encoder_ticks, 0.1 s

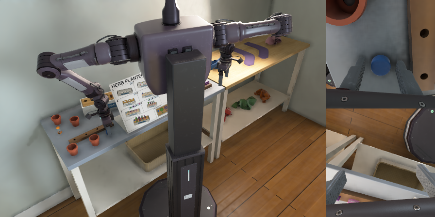R joints 68 100 -91 127 -69 -10 71, 277 -400 197, 0 0 -100, -70 72 0, 110. L joints 65 75 -125 113 -34 -25 33, 246 335 24, 0 0 -100, 99 11 0, 48. Torso joints 871. Base. Camera -915 315 985, 78 -21 -59, -29 -96 -4
2827,3188,1007,3495,1258,1929,2855,110,2791,2900,626,3329,1656,1763,2421,48,871,0,0,2048

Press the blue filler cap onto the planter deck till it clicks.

2827,3188,1007,3495,1258,1929,2855,110,2791,2900,626,3329,1656,1763,2421,21,871,0,0,2048
